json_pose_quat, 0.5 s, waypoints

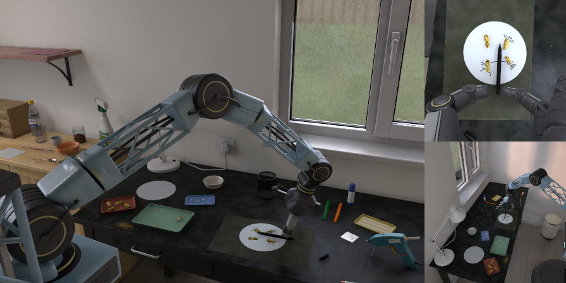R 761 -346 50, -1 30 -95, 99 14 3, 21, tips 0 -23 158, 30 123 158, 0 21 160, -30 125 157. Camera -378 -690 865, 81 45 -37, 48 -88 -3
{"arm": {"position": [0.761, -0.346, 0.050], "rotation": [0.105, -0.648, -0.746, -0.111], "gripper": 0.021, "thumb": [0.000, -0.023, 0.158], "index": [0.030, 0.123, 0.158], "middle": [0.000, 0.021, 0.160], "ring": [-0.030, 0.125, 0.157]}}

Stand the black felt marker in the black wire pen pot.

{"arm": {"position": [0.778, -0.349, 0.013], "rotation": [0.102, -0.641, -0.753, -0.113], "gripper": 0.020, "index": [0.030, 0.125, 0.156], "middle": [0.000, 0.021, 0.161]}}
